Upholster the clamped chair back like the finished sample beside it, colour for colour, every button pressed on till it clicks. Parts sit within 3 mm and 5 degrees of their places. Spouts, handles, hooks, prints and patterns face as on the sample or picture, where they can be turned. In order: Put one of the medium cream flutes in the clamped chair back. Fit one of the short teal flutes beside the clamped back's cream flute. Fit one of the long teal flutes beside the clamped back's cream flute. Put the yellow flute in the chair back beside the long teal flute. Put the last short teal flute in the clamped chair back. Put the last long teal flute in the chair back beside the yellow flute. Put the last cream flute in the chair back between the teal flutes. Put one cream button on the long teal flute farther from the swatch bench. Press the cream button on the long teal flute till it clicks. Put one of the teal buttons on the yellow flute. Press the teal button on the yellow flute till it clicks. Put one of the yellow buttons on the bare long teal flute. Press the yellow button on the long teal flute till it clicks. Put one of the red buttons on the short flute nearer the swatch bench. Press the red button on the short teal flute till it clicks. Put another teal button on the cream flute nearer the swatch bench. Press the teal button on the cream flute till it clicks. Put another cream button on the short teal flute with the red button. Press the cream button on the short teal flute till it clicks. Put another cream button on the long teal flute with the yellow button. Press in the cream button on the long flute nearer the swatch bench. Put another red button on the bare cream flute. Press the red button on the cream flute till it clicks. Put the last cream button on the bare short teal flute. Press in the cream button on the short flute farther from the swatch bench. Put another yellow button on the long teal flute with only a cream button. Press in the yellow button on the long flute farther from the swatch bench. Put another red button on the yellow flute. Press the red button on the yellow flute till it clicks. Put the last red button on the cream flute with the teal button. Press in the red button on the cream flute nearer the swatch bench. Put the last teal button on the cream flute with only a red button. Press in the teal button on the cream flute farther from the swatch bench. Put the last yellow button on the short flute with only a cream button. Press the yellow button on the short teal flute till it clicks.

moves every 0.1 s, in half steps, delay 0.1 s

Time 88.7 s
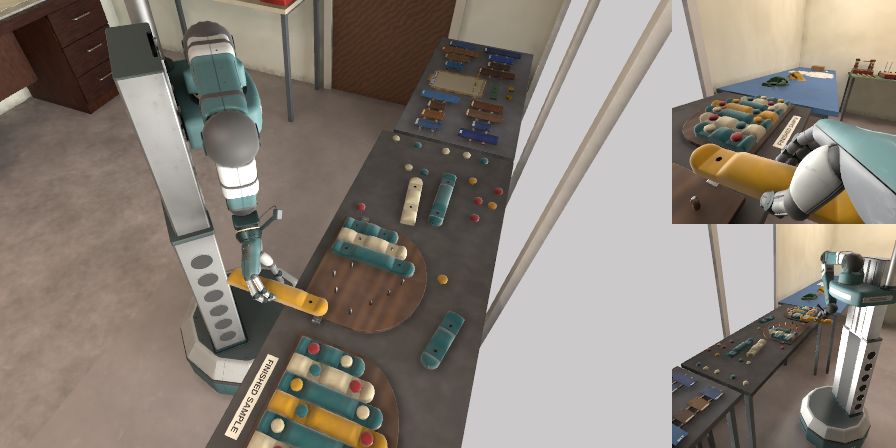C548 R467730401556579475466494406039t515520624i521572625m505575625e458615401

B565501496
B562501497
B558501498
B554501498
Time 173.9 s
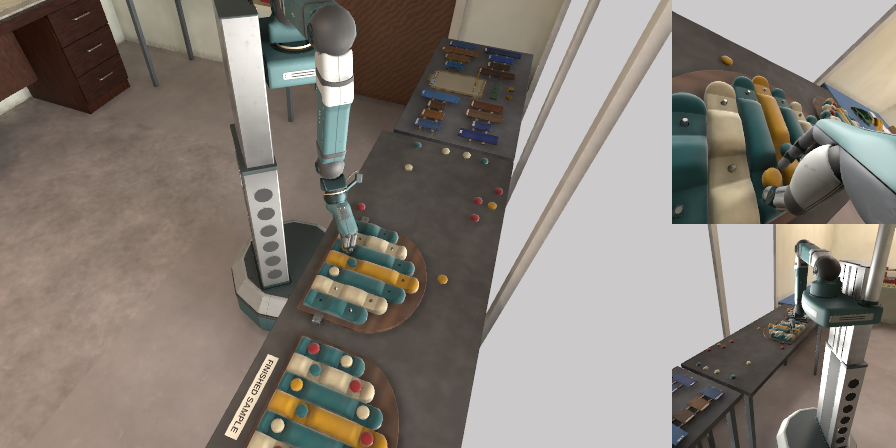C548 R510738443500600500533500405016t515526624i515569625m506544571e497597469

R500492500t500505500m500500503
Rt499504500i500495500
Rt500504500i500498500
Rt500501500
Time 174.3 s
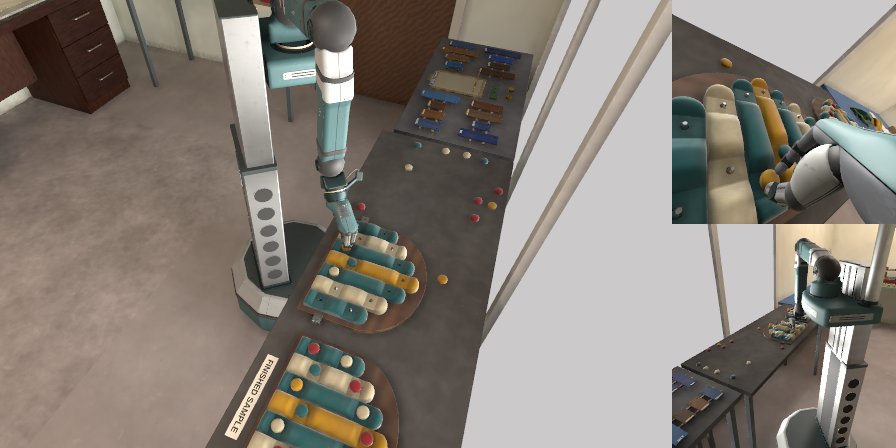C548 R510736444500600500533500405005t515532624i516559625m507543574e497595469

Rt500502499i500497499m500500498
R500502500i500498500m499500500
R500508500t501506499i501495499m500500499
R500514500t501509498i501493498m500500497
R500522500t500509498i501492497
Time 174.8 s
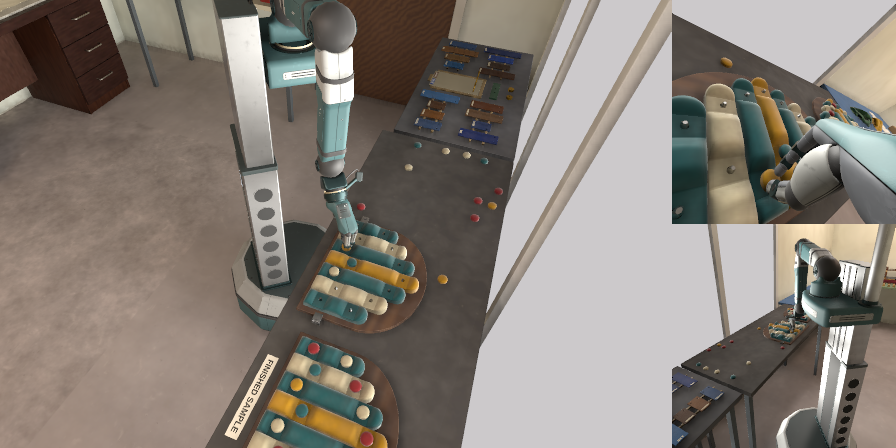C548 R510737443500600500533500405000t515535624i516557625m506543574e497596469

R499530503t499499501i499504501m500500502
R500532504m500500502
Rt500501500i499507502m500500502
Rt500502500i499507502m500500501
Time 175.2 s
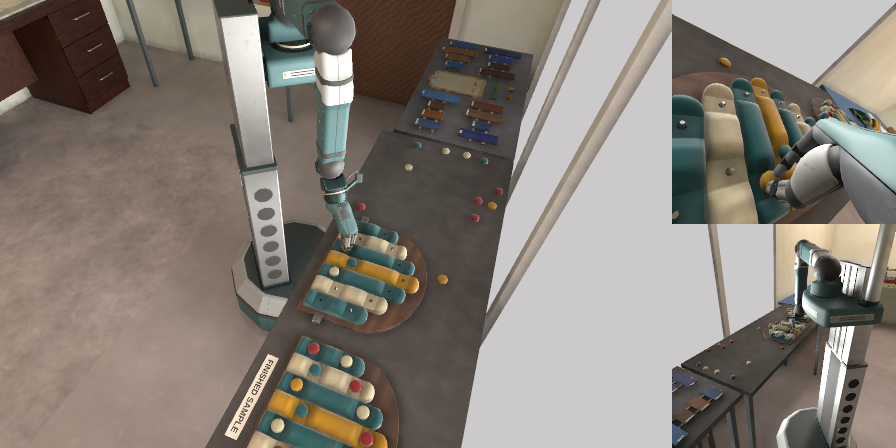C548 R510738443501600499532499405001t515533625i516555624m506543573e497597469

Ri499506502
R498524501t501494500i499511501
R498510501t501484500i499520500
R498492501t501481500i499522500
